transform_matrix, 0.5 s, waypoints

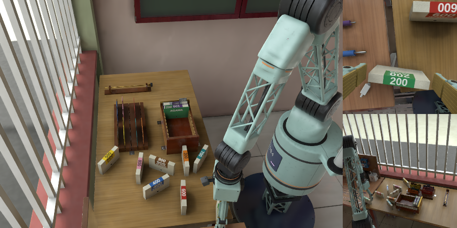R 510 311 74, 0 0 -100, -23 -97 0, 137. Base. Camera 798 876 1156, -12 -71 -69, -99 14 2
matrix: 0.974 -0.227 -0.003 0.510 -0.227 -0.974 0.001 0.311 -0.003 0.000 -1.000 0.074; gripper: 0.137
base: 0.000 0.000 0.000

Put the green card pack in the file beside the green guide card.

matrix: 0.974 -0.227 -0.001 0.510 -0.227 -0.974 0.001 0.311 -0.001 -0.001 -1.000 0.075; gripper: 0.117
